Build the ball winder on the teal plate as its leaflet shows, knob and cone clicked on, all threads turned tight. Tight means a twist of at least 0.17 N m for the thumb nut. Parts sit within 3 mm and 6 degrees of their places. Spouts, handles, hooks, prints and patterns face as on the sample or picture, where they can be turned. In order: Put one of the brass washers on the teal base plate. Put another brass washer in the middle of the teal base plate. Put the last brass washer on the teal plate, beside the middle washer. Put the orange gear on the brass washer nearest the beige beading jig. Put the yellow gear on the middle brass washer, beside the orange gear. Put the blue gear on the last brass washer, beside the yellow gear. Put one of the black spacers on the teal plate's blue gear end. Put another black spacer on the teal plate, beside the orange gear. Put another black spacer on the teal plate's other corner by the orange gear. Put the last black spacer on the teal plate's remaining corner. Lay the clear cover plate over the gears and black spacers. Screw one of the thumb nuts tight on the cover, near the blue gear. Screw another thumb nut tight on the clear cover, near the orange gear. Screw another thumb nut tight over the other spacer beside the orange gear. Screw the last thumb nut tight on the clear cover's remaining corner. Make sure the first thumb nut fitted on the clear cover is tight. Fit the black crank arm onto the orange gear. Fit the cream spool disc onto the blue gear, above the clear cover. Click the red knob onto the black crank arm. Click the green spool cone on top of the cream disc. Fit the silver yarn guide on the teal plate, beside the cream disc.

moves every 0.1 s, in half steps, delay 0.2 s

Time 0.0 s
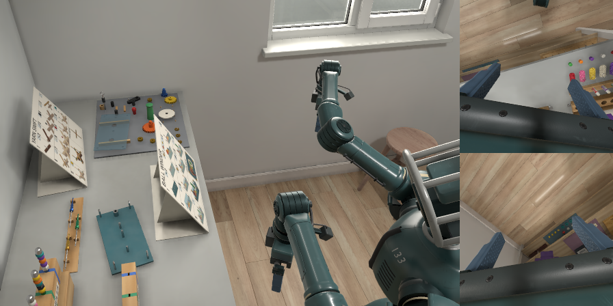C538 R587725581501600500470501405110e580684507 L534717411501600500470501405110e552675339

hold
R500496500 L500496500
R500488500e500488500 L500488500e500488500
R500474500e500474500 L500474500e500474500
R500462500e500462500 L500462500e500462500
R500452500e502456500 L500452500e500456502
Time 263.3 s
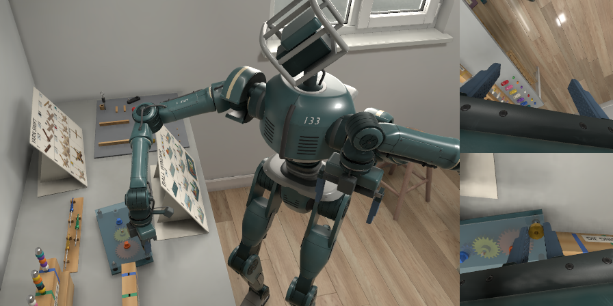C538 R436775472501600500548500412023e435697542 L566675421500600501585500447110e637644429

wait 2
Re497486494
Re496474488
Re496464484
R500500500502500500500e496460486
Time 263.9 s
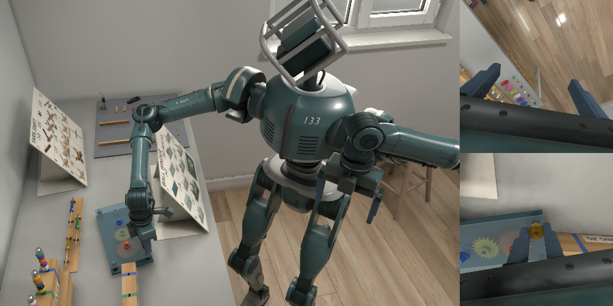C538 R436775472501600501548500412023e435696542 L566675421500600501585500447110e637644428

Re497464482
Re498464486
R500498500e500468484
Re501480490
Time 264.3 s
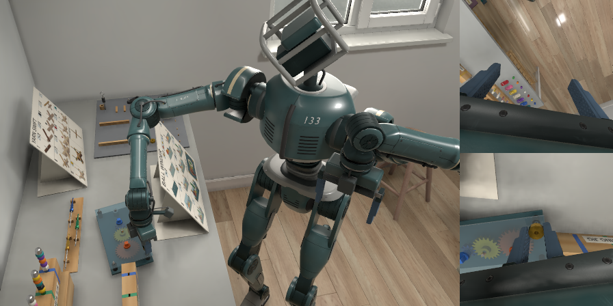C538 R436775472501600501548501412023e434689539 L566676421500600501585500447110e637644428

hold
hold
hold
hold
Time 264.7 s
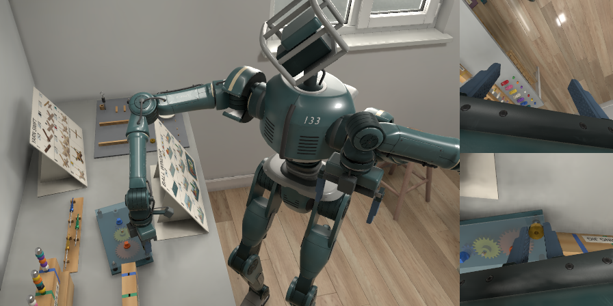C538 R436774472501600501548501412023e434684537 L566675421500600501585500447110e637644428

hold
R498506500500500502500
R498510500
R500512500
R500510500
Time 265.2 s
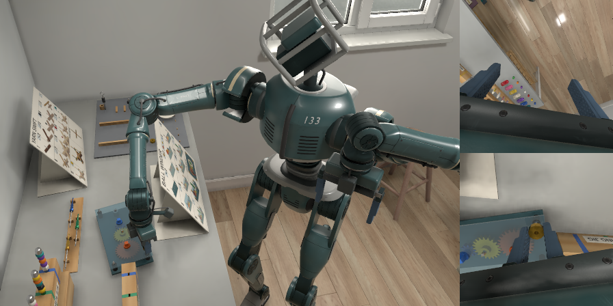C538 R435775472500600501548501412023e434684537 L566675421500600501585500447110e637644428

R500510500
R500510500
R500510500
R500508500
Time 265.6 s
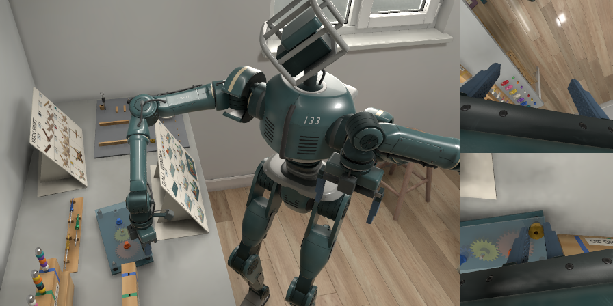C538 R435777472500600501548501412023e434685536 L566675421500600501585500447110e637644428

hold
R500504500
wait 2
R500504500500546500500
R500504500500592500500
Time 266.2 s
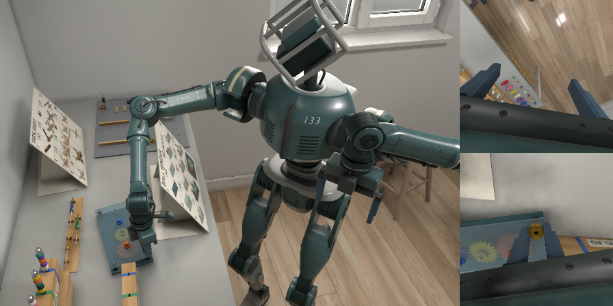C538 R435778472500600501548501412023e434686536 L566675421500600501585500447110e637644428

R500504502500614500500
R500504500498616500500
R500504500500616500500e500498500
R500504500500618500500
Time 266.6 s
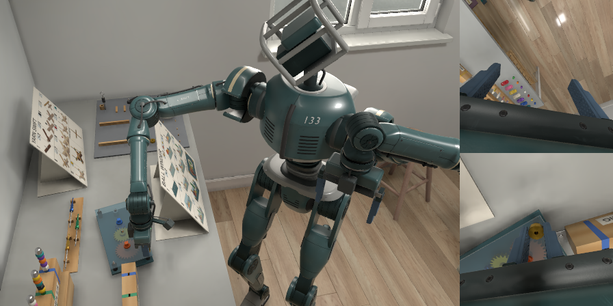C538 R435778472500600501499501400023e434687536 L566675421500600501585500447110e637644428

R500504500498618500500
R500504500498618500500
R500504500498616500500
R500504500498616500500e500498500
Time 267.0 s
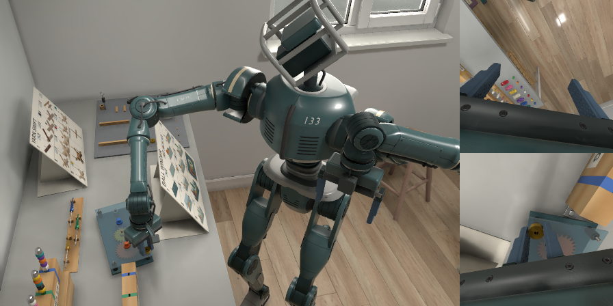C538 R435778472500600501425501434023e434687536 L566675421500600501585500447110e637644429

R500504500500618500500
R500504500500618500500
R500504500500618500500
R500504500500616500500
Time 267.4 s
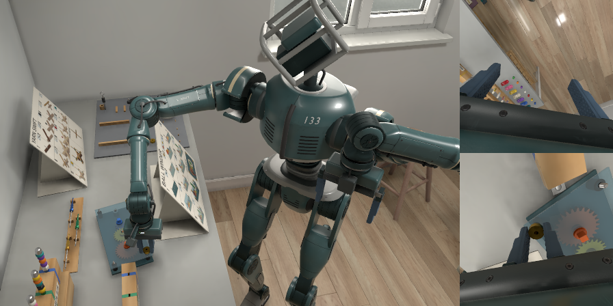C538 R435778472500600501401500510023e434687536 L566675421500600501585500447110e637644428

R500504500498616500500e500498498
R500504500498618500500
R500504500500618500500
R500504500500618500500
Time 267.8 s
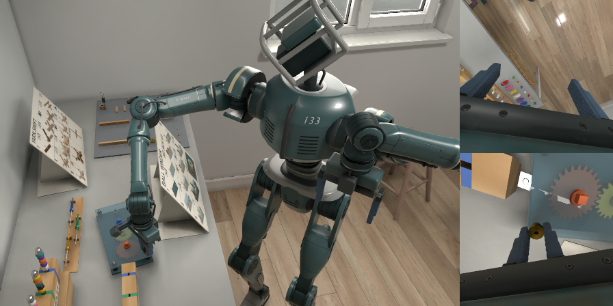C538 R435779472500600501440499580023e434687537 L566675421500600501585500447110e637644428

R500504500498618500500
R500504500498618500500
R500504500498616500500e500502500
R500504500498608500510
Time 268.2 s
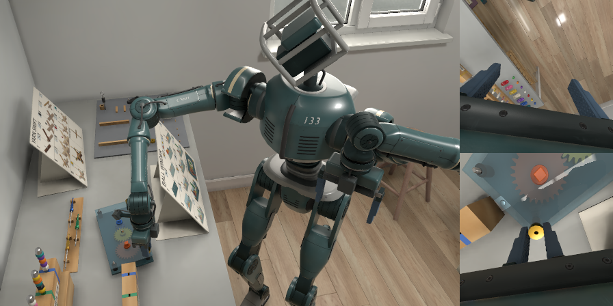C538 R435779472499600501519499598023e434688537 L566675421500600501585500447110e637644429

R500504500498572500507
hold
hold
R500500500500492500500
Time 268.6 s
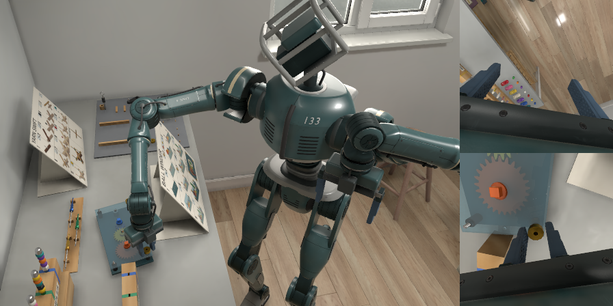C538 R436779472499600501578500562030e434689537 L566675421500600501585500447110e637644429

R500500500500454500500
R500500500502412500500
R500500500502390500500
R500500500500384500500e500492498
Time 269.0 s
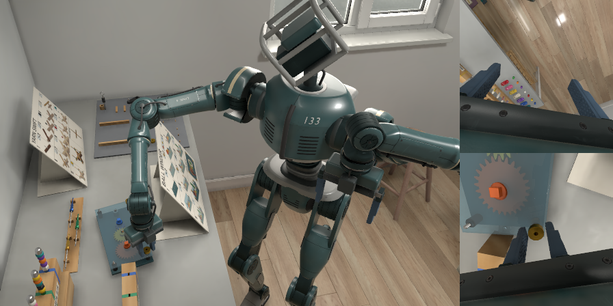C538 R435779472499600501572500570030e434689537 L566675421500600501585500447110e637644429

R498500500500384500500
R500500500500384500500
R500500500500384500500
R500500500500384500500
